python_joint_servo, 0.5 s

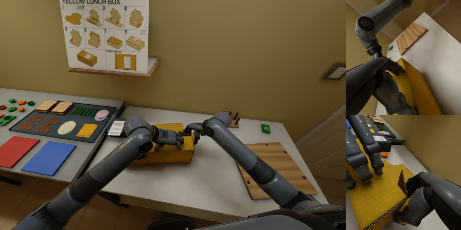R joints 4 37 -20 116 47 -68 13, 492 -163 908, -20 24 -95, 90 43 -8, 46, tips 17 15 124, 26 78 124, 6 78 124, -15 78 121. L joints 21 28 -44 124 47 -75 -27, 427 -39 970, 16 -3 -99, -1 100 -4, 96, tips 17 12 122, 28 -100 125, 6 -107 125, -18 -107 121. Torso joints 748. Base. Camera 126 -12 1504, 69 -10 -72, -15 -99 0
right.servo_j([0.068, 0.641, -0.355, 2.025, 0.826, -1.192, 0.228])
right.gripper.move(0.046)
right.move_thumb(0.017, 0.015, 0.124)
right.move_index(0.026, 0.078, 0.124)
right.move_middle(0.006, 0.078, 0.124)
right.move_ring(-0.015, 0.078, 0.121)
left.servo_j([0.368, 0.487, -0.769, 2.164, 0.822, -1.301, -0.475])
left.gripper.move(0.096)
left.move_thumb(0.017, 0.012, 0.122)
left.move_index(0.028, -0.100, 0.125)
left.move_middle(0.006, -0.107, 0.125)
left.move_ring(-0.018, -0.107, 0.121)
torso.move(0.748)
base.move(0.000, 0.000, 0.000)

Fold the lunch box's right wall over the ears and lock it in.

right.servo_j([0.275, 0.625, -0.362, 1.688, 1.340, -1.369, -0.311])
right.gripper.move(0.044)
right.move_thumb(0.017, 0.016, 0.123)
right.move_index(0.026, 0.076, 0.124)
right.move_ring(-0.015, 0.079, 0.121)
left.servo_j([0.377, 0.486, -0.773, 2.142, 0.832, -1.312, -0.480])
left.gripper.move(0.083)
left.move_thumb(0.017, 0.008, 0.122)
left.move_index(0.027, -0.089, 0.127)
left.move_middle(0.006, -0.109, 0.125)
torso.move(0.746)
